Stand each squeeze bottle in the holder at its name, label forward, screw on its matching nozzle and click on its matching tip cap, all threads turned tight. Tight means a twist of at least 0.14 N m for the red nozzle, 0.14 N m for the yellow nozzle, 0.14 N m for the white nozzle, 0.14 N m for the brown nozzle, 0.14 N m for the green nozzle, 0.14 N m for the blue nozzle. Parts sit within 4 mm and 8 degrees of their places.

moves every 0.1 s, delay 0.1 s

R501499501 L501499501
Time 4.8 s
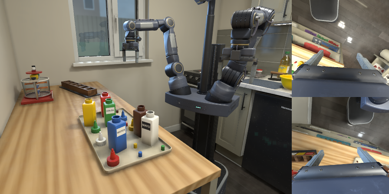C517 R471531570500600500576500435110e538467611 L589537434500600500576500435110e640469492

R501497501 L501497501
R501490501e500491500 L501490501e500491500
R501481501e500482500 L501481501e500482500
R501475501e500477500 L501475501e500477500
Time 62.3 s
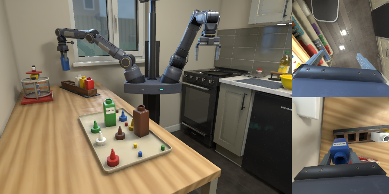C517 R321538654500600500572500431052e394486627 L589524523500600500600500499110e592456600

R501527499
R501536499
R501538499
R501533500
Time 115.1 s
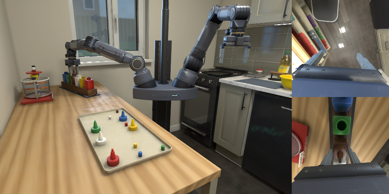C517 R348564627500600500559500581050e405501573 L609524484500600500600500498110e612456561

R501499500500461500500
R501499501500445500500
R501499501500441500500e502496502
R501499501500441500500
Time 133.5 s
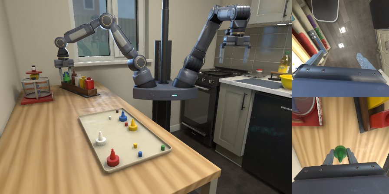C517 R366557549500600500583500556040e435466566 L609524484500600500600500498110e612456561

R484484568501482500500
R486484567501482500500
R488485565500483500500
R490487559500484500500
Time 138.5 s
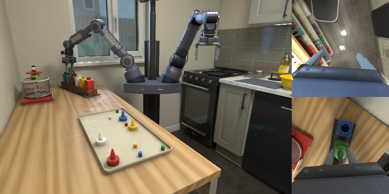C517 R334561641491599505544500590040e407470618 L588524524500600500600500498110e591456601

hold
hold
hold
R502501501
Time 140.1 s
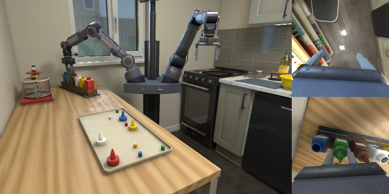C517 R334563641500600500584500446040e401476612 L588524524500600500600500498110e591456601

R501502501500557500500
R501502501500558500500e496507487
R501502500500558500500
R501502500500558500500
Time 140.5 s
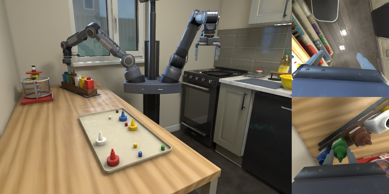C517 R335563641500600500520500402040e400477608 L588524524500600500600500498110e591456601

R501502500500557500500
R500502501500557500500
R500502501500556500500
R500502501500557500500
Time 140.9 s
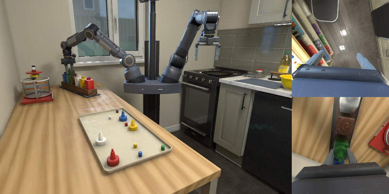C517 R334563640500600500444500417040e399480604 L588524524500600500600500498110e591456601

R500502501500557500500
R500502501500557500500e496510488
R500502501500558500500
R500502501500557500500
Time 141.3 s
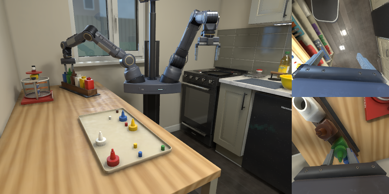C517 R334563640500600500401500483040e397483600 L588524524500600500600500498110e591456601

R501502501500557500500
R501502501500556500500
R501502501500557500500e495512488
R501502501500557500500
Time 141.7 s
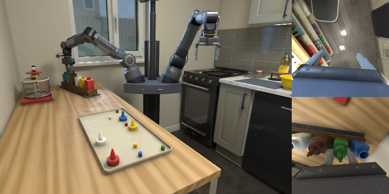C517 R334564640500600500419500559040e396486597 L588524524500600500600500498110e591456601

R501502501501558500500
R501502502500556500500
R501502502500558500500
R501502502500557500500e495514491
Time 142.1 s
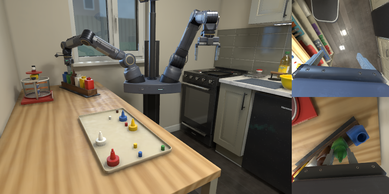C517 R334564640500600500486500599040e394491593 L588524524500600500600500498110e591456601

R501502502501555500500
R501501501500534500500
R501501501500515500500
hold
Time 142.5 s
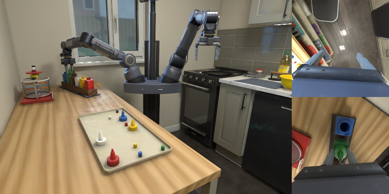C517 R334564640500600500551500586040e393495590 L588524524500600500600500498110e591456601

hold
R501501501500500500510
R501501501500500500508
hold
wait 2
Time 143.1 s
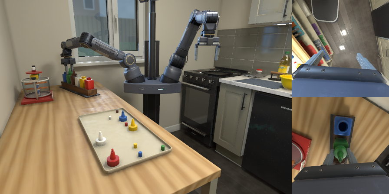C517 R334564640500600500554500584040e393495590 L588524524500600500600500498110e591456601

hold
R501499501500496500500
R501499501500476500500
R501499501500455500500
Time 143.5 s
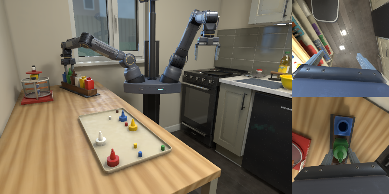C517 R334564640500600500552500585048e393495590 L588524524500600500600500498110e591456601

R501499502500442500500e503490507
R501499502500440500500
R501499501500439500500
R501499500500439500500
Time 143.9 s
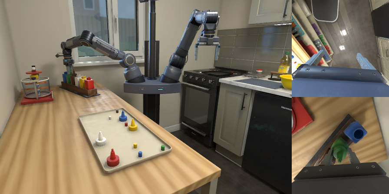C517 R334564641500600500484500599048e394491593 L588524524500600500600500498110e591456601

R501499501500440500500e504490509
R501499501499440500500
R501499501499439500500
R501499501500439500500
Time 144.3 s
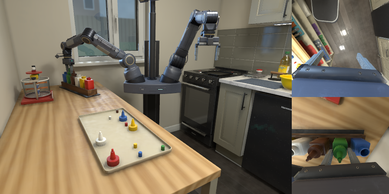C517 R334564641500600500415500553048e395487596 L588524524500600500600500498110e591456601

R501499501500441500500e503492508
R501499501500439500500
R501499501500439500500
R501499501500440500500
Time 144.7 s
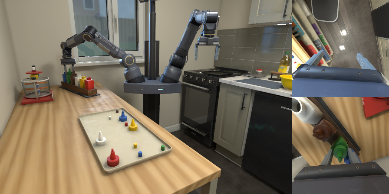C517 R334564641500600500405500470048e397483601 L588524524500600500600500498110e591456601

R501499501499439500500
R501499501499440500500
R501499501500440500500
R501499500500439500500
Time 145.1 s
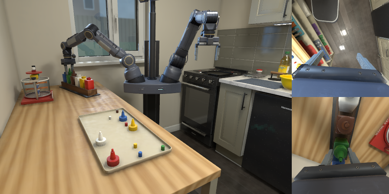C517 R334564641500600500459500409048e399479606 L588524524500600500600500498110e591456601

R501499501500441500500e503497507
R501499501500440500500
R501499500500439500500
R501499501500439500500
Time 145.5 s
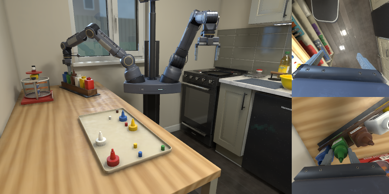C517 R334564641500600500542500409048e400478609 L588524524500600500600500498110e591456601

R501500501500441500500
R501499501500440500500
R501499501499440500500
R501499501499440500500
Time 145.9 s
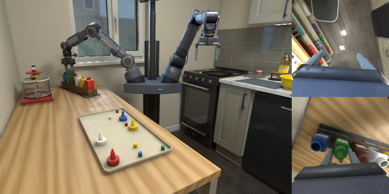C517 R334564641500600501596500472048e401476613 L588524524500600500600500498110e591456601

R501500501500440500500
R501499500500440501500
R501499500500440501500
R501499501500443500500
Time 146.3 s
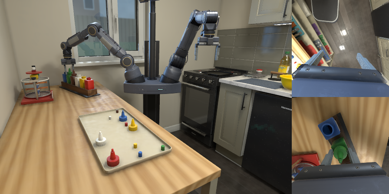C517 R334564641500600500584500554048e402475617 L588524524500600500600500498110e591456601

R501499501500463500500
hold
hold
R501500500500500500500
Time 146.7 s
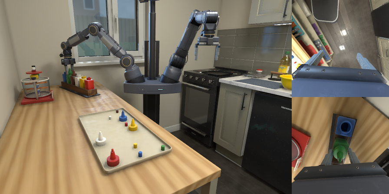C517 R334564641500600500545500590048e403474620 L588524524500600500600500498110e591456601

R500500500500500500483
hold
R501499501
hold
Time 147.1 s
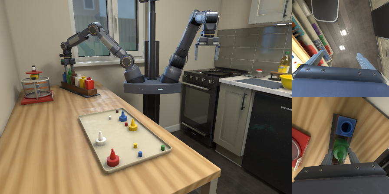C517 R334564641500600500545500590048e403474619 L588524524500600500600500498110e591456601

hold
hold
R501499501500503500500
R501499501500521500500
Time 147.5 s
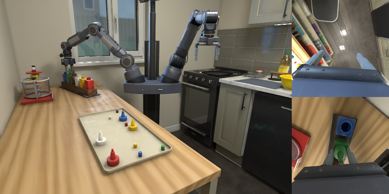C517 R334564641500600500545500589040e403474619 L588524524500600500600500498110e591456601

R501499501500542500500
R501499501500553500500
R501499501500554500500
R501499501500556500500e497503489
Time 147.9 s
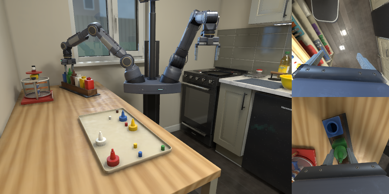C517 R334564641500600500586500551040e402474618 L588524524500600500600500498110e591456601

R500499501500555500500
R500499501500555500500
R500500501500555500500
R501500501500555500500
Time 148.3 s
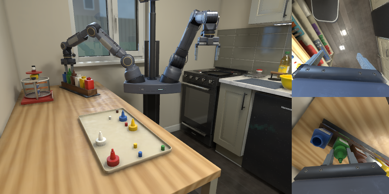C517 R334564641500600500597500476040e401476614 L588524524500600500600500498110e591456601

R501499501501556500500
R501499501501556500500
R500499501501556501500
R500500501500556501500
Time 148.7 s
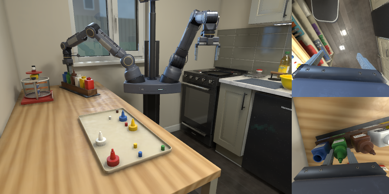C517 R334565640501600500552500414040e400477610 L588524524500600500600500498110e591456601

R500500502500556501500
R500500502500556500500e497506488
R500499502501555500500
R501499502501555500500
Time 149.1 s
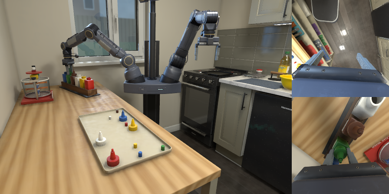C517 R334565640501600499475499403040e399479607 L588524524500600500600500498110e591456601

R501499502501555501500
R501500502501556501500
R500500501501556500500
R500500502501555500500
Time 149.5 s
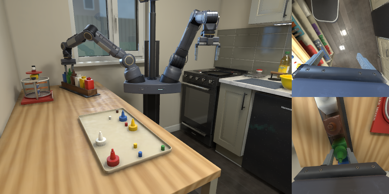C517 R334565640500600499420500440040e398481603 L588524524500600500600500498110e591456601

R501500502501554500500e496510488
R501499502501555500500
R501499502501556500500
R501499501501555500500
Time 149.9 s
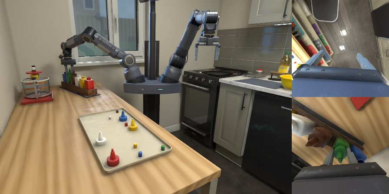C517 R334565640500600499401500514040e396485598 L588524524500600500600500498110e591456601

R501500501501555500500
R501500501500556500500e496512489
R501500501500553500500
R501499501500541500500
